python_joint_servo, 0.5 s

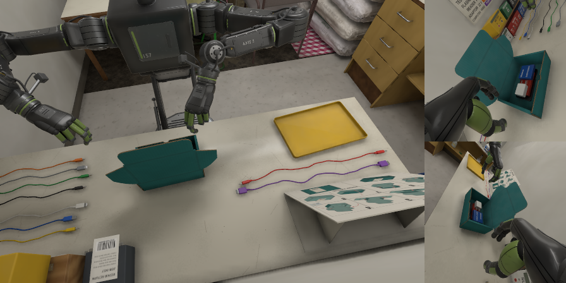R joints 130 80 -121 112 -58 54 134, 433 -283 201, 22 7 -97, 38 91 15, 49, tips 15 15 125, 24 79 125, 6 79 126, -10 40 66, -22 39 59. L joints 103 53 -93 130 65 -61 45, 437 107 183, 18 1 -98, -77 62 -14, 49, tips 15 -15 124, 23 -79 125, 7 -79 125, -10 -40 66, -22 -39 60. Torso joints 352. Base. Camera 870 105 755, -52 5 -85, 17 98 -5
right.servo_j([2.266, 1.394, -2.113, 1.955, -1.015, 0.939, 2.345])
right.gripper.move(0.049)
right.move_thumb(0.015, 0.015, 0.125)
right.move_index(0.024, 0.079, 0.125)
right.move_middle(0.006, 0.079, 0.126)
right.move_ring(-0.010, 0.040, 0.066)
right.move_little(-0.022, 0.039, 0.059)
left.servo_j([1.793, 0.932, -1.617, 2.264, 1.137, -1.062, 0.777])
left.gripper.move(0.049)
left.move_thumb(0.015, -0.015, 0.124)
left.move_index(0.023, -0.079, 0.125)
left.move_middle(0.007, -0.079, 0.125)
left.move_ring(-0.010, -0.040, 0.066)
left.move_little(-0.022, -0.039, 0.060)
torso.move(0.352)
base.move(0.000, 0.000, 0.000)

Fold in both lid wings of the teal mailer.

right.servo_j([2.204, 1.282, -2.066, 1.914, -0.918, 0.862, 2.232])
right.gripper.move(0.058)
right.move_thumb(0.015, 0.011, 0.125)
right.move_index(0.024, 0.084, 0.125)
right.move_middle(0.006, 0.083, 0.126)
right.move_little(-0.021, 0.039, 0.060)
left.servo_j([1.797, 1.062, -1.568, 2.200, 1.454, -0.852, 0.166])
left.gripper.move(0.058)
left.move_thumb(0.015, -0.010, 0.124)
left.move_index(0.023, -0.083, 0.125)
left.move_middle(0.007, -0.083, 0.125)
left.move_little(-0.021, -0.039, 0.060)
